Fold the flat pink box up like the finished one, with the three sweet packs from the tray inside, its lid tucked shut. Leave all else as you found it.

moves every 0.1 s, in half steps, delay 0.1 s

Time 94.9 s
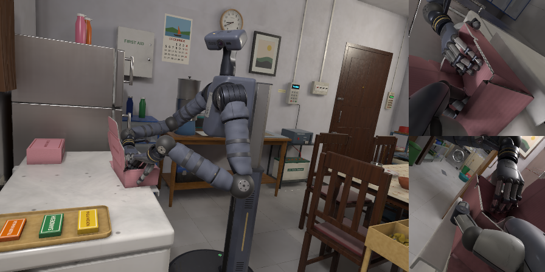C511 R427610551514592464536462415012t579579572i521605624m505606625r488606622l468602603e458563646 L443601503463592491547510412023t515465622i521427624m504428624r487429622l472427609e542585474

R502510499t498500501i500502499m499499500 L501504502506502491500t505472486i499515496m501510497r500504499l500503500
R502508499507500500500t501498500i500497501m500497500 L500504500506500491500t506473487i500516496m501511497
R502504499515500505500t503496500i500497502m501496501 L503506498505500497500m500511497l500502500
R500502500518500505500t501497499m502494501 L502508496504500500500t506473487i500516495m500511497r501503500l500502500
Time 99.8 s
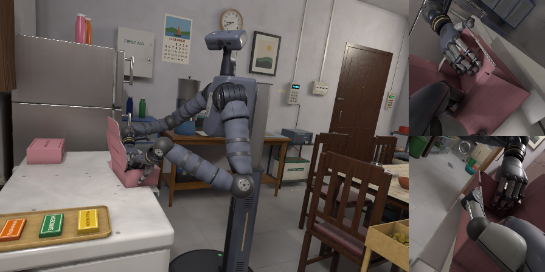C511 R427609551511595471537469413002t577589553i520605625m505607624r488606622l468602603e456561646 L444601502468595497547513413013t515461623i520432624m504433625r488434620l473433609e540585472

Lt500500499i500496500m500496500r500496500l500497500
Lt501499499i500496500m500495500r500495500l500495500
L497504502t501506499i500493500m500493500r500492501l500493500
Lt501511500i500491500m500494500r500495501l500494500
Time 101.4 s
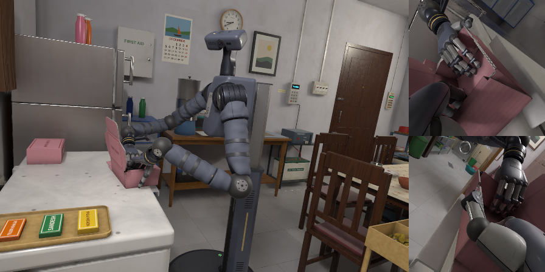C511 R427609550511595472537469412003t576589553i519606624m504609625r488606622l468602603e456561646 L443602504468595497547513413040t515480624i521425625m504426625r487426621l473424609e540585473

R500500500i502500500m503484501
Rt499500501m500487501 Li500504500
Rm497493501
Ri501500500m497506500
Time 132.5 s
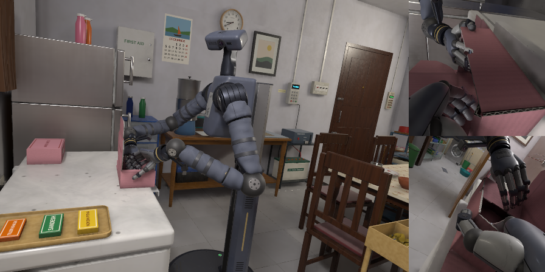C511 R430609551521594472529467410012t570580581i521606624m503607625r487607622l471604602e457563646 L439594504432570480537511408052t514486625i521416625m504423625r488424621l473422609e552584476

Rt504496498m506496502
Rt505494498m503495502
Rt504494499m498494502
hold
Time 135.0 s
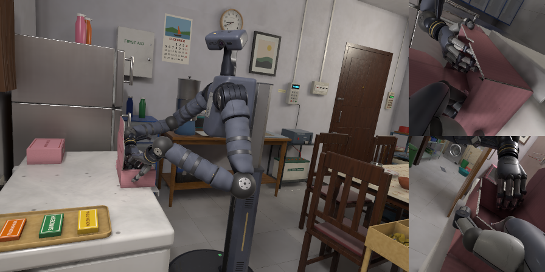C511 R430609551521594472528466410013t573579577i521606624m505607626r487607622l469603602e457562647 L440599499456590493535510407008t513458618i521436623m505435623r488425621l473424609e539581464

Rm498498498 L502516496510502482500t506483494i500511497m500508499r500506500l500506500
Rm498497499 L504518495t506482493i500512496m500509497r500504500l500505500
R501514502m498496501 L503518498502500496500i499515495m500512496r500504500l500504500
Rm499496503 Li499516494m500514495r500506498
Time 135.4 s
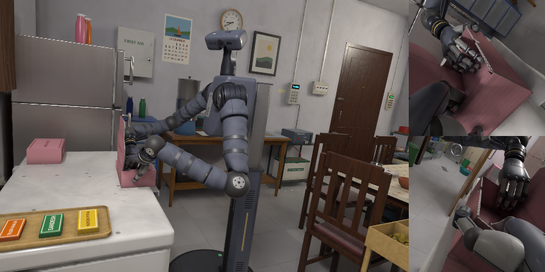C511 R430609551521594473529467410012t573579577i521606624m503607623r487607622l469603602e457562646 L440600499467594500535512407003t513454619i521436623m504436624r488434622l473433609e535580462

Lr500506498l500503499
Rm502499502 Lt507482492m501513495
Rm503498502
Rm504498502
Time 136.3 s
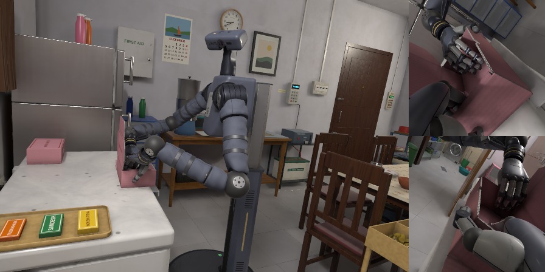C511 R430609551521594472528467410013t573579577i521606624m506608626r487607622l469603602e457562646 L440600499468595501535513407003t513455620i520437623m504437624r487436621l472434609e535580462

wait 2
L504514502493496511500
L507512507488492526500
L508510509487490532500i501513495m500514493r501505498
L507508507487492532500
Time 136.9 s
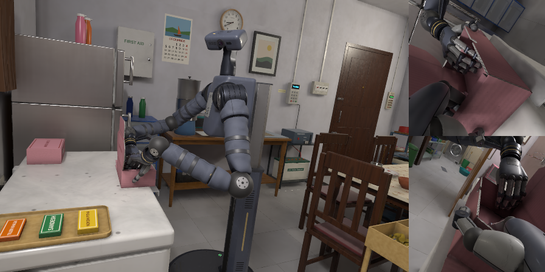C511 R430609551521594472529467410013t573579578i521606624m506608625r487607622l469603602e457562646 L441600499458591496536513408003t513457621i520439623m504438624r487437621l472435609e540581464

L506506506487496532500t508481491i500511496e561502537
L505508504489496528500
L503512501493498519500
L503518501t507477490i500511497m502515493r500503499l500501500
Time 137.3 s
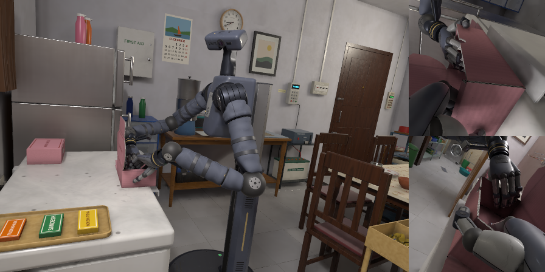C511 R430609551521594472529467410013t574579578i521606624m506607625r487607622l469603602e457562646 L441600500439578486537512408004t513458621i520440623m503439624r488437621l472435609e552582471

L500524500
L500530500
L500532500501498497500t507472485i500511496m500510497l501502500
L500532500
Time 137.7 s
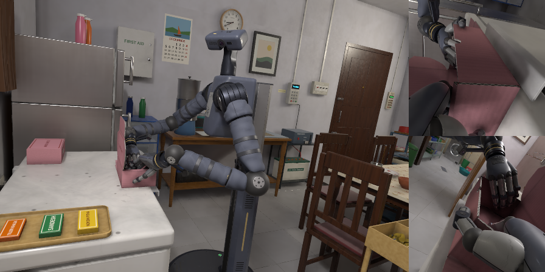C511 R430609551521594472528467410013t573579578i521606624m506607625r487607622l469603602e457562646 L441601500436575485536513408003t512458622i521441623m505440624r488437621l472435609e554581472

L499530498
hold
L497528499
hold
Lt509475487i499510496m501510496r500503499
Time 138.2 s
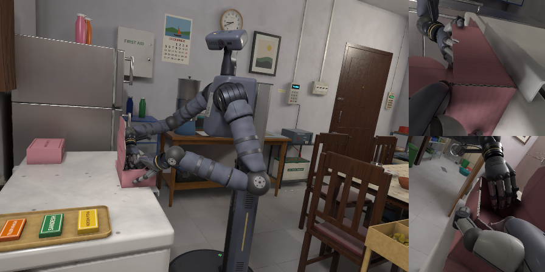C511 R430609551521594472528467410013t573579578i521606624m506607625r487607622l469603602e457562646 L441601500436575485537513408003t509457621i521440623m504439625r488437621l472435609e555581472

L497534499t508483492i499505498m501508497r500502500l501502500
L497540499497500495500t507488496i500502499m501506498r500501500
L497540499t507492498i500501500m500505499l501501500
L497538499t507494499i500499500m500504499l501501500
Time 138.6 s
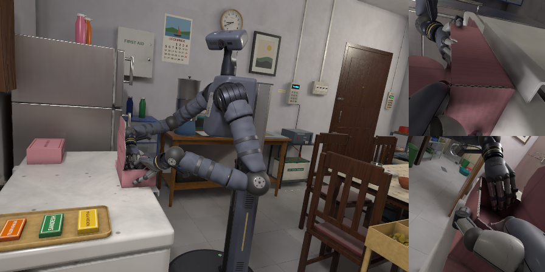C511 R430609551521594472528467410013t573579578i521606624m506607625r487607622l469603602e457562646 L441602500437576484538512408004t509459621i521440623m504439625r487437621l472435609e555581473

Lt507494499i500498501m500503499l500501500
L497532495t506495499i500497501
Lt505495499m500502500
Lt504496499i500498501m500501500l500501500
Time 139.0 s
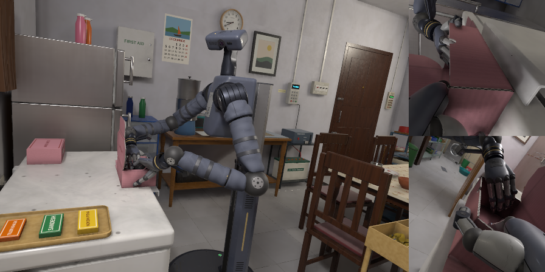C511 R430609551521594472528467410013t573579578i521606624m506607625r487607622l469603602e457562646 L442603501439578485538512408008t512462623i520437624m504440625r487437621l472436609e553582473

Lt504494498i500499500m500502499
L496534493t504492497i500501499
L496536493l500501500
L497538495493502504500t504490497i500502499m500504499
L497542495
L496544493493504504500i500501500l501502500
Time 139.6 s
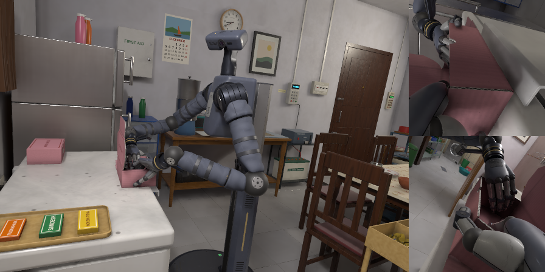C511 R430609551521594472528467410013t573579578i521606624m506607625r487607622l469603602e457562646 L442603501440578484539511408008t512462623i520438623m504440625r487437621l472437609e553582473

L496546493
hold
L496546493493502507500
Ll500502499
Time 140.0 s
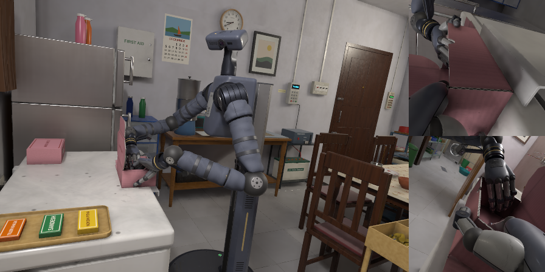C511 R430609551521594472528467410013t573579578i521606624m506608625r487607622l469603602e457562646 L442604501441579484538511408007t512462623i520439623m504441625r487437621l473438610e552582473

hold
L496544493t504492498m500503499
L496532493495502508500t504494499i500498501l500501500
L496520493496502509500t504495499m501502499e520496506
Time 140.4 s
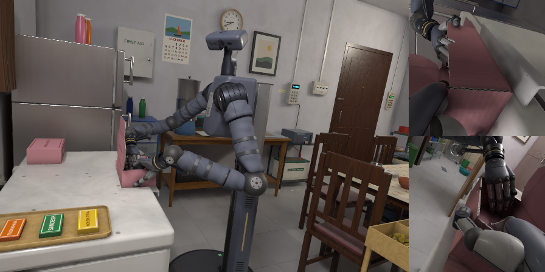C511 R430609551521594472528467410013t573579578i521606624m506608625r487607622l469603602e457562646 L442604501441579484538510408007t512462623i520439624m504441625r487437621l472438609e552582473

L496510493t504496499i500497501e518496505
L496500493t503497499m500501499r500499500e513496501
hold
L497502495m500502499
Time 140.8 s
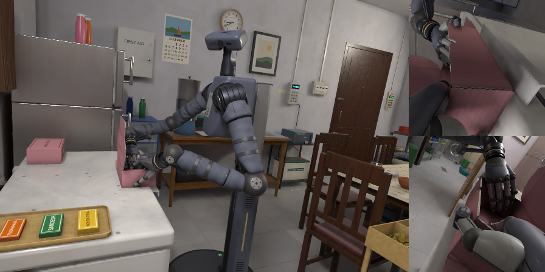C511 R430609551521594472528467410013t573579578i521606624m506607625r487607622l469603602e457562646 L441603501440578484538510408009t514462623i520436625m504440625r487437621l472438609e553582473

Lt500498499
Ll500501500
Lt499498500r500499500
R500512500511500498500 Lm500502500
R500510500516500499500e483484496
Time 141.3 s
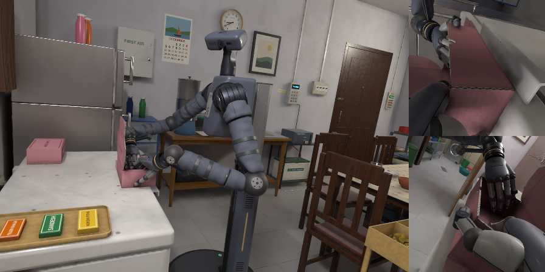C511 R430609551521594472528467410013t573579578i521606624m506607625r487607622l469603602e457562646 L441603501439577483538510408010t515463623i520436625m504440625r487436621l473438610e553582473

R497508499517500501500t498502499m497498500
R499506498517500501500m495495500 Lt499497499
R499506498t498503498m493491501 Ll501501500
Rm493486502r501499500
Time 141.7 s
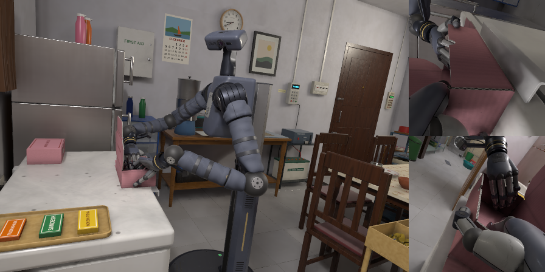C511 R430608551519596479529474408015t573579578i521606624m505611624r487607622l469603602e455560646 L441602500438577483537510408010t514463624i520436625m504440626r487436621l472438609e553582473

Rm494486503r501498500 Ll500501500
Rt497503499m497487503 L499506498
L499512498
L499518498
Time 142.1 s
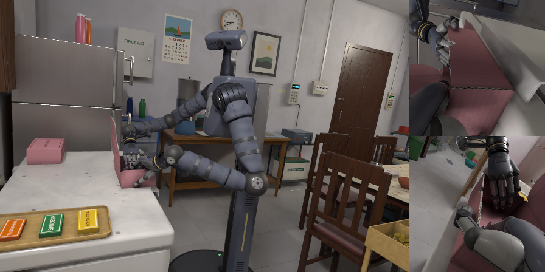C511 R430608551520596480530475408011t572581577i521606624m500608624r488606622l469603602e454559646 L441603500438577483538510408011t514464624i520436625m504440626r487436621l473439610e553582473

Rm504498501r500502500 L499524498l500501500
Rm507496501 L498528497
Rt498500501m509493502r500501500 L498530497499502503500t502496499m500502499
Rm508489503 L498530497l500501500
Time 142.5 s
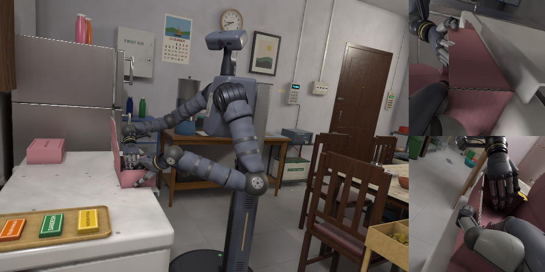C511 R430608551519596480529475408011t570582576i521606624m502610624r488607622l469603602e454559646 L441603500439577484538511408011t513464624i520436625m504440625r487436621l473439610e553582473

Rm506487503
Rm501486503
Rm497485502
hold
Rt513495498m493497500
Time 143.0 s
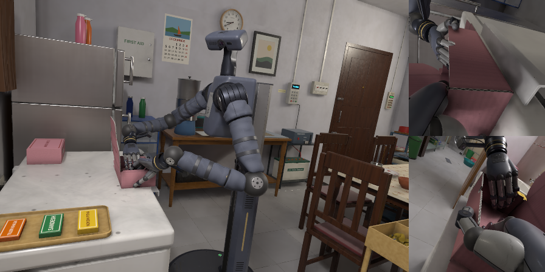C511 R430607551519596480528475408010t570582577i521606624m509608625r488607622l469603602e454559646 L441603501440578485538512408011t512465624i520436625m504441625r487436621l472440610e553582473

Rt528485492m491496500
Rt529482490m491495500
Rt512495492m492491502
Rt498506495m495488503
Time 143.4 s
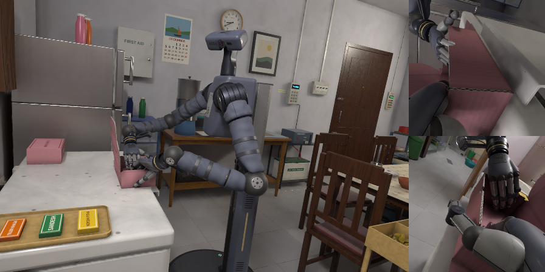C511 R431608551520596480529475408023t594570571i521606624m503610624r488607622l469603602e454559646 L441603501440578485538511408011t512465624i520436625m504441625r487436621l472440610e553582473

Rt493509498m498488503
Rt495506500m501488504
Rt497502501m504488503
Rt498500502m506487503
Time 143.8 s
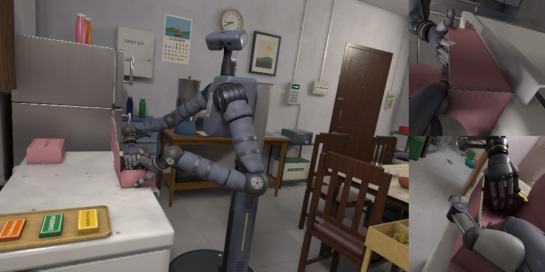C511 R430607551520596480529475408017t591575566i521606624m501608625r488607622l469603602e454559646 L441603501440578485538511408011t513465624i520436625m504441625r487436621l472440610e553582473

Rm507486502
Rt500499502m507485502
Rt500499502m504485501
Rm501486501
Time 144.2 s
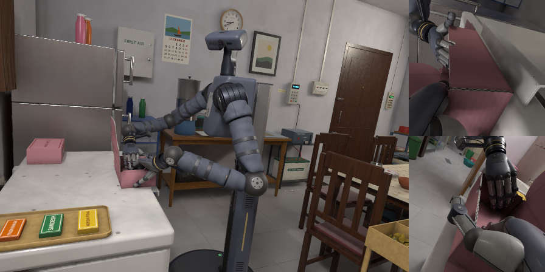C511 R430607551519596480528475408016t590575569i521606624m507607626r488607622l469603602e454559646 L441603501440578485538512408011t513465624i520436625m504441625r487436621l472440610e553582473

Rt499499502m497487501
R492514503m493489501
R485512502t499499502m492491501
R478510502m492493502
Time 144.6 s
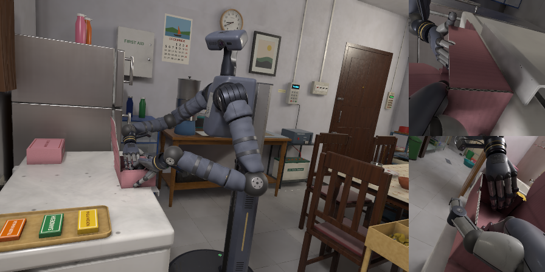C511 R430607551520596480529474408016t589574571i521606624m507604625r488607622l469603602e454559645 L442603501440578485538512408011t513465624i520436625m504441625r487436621l472440610e553582473

R477510500t500499502m492494502
R483512499506500498500t500499502m494496502
R491514501503500498500m496496502
R497516502502502499500t499500501m500497501
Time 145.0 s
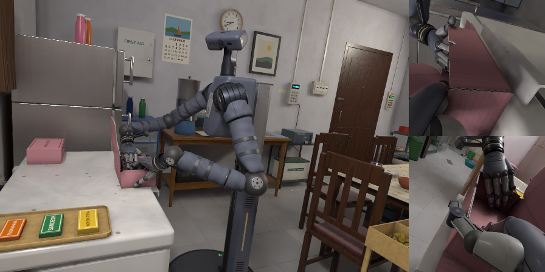C511 R427607551521596480530475408018t588573573i521606624m501606626r488607622l469603602e453559644 L441603501440578485538511408011t513465624i520436625m504441625r487436621l472440610e553582473

R498518501m503497500
R500518500503502498500t500500499m506496500
R501518502502500496500m508495500
Rt501501498m508494500
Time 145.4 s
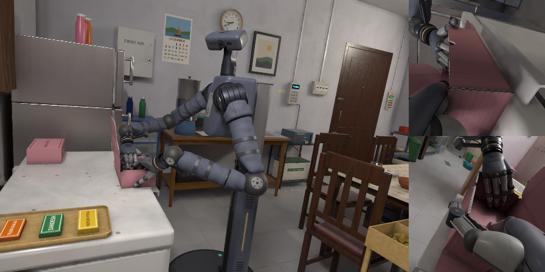C511 R427608551520595478529472408018t588573574i521606624m502607625r488607622l469603602e454560644 L441603501440578485538512408011t513465624i520436625m504441625r487436621l472440610e553582473

Rt501501498m506494500
R500514500505500497500t501502497m501495501
Rm496496502
hold
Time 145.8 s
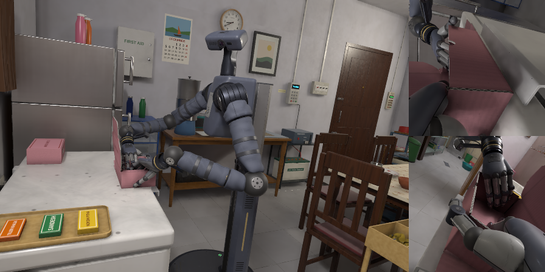C511 R427608551520595477529472409016t589574571i521606624m509605624r488607622l469603602e454560645 L441603501440578485538512408011t513465624i520436625m504441625r487436621l472440610e553582473

R500516500502500496500
R501518497m493502500
R501520497502500496500t500499501m491503500
R502520496502500496500m491503500
